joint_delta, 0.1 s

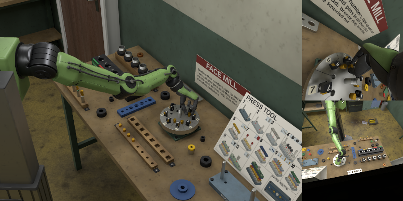R joints 26 47 39 -72 57, 358 -702 881, -34 -2 -94, 4 -100 0, 4, tips 15 33 124, 17 59 126, 7 45 62, -10 43 56. Torso joints 802. Base. Camera -1043 -579 2063, 78 3 -62, 4 -100 -1

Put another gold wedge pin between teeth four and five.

R499500501499501504t500498500i500502500m500500500r500500500 B500500500
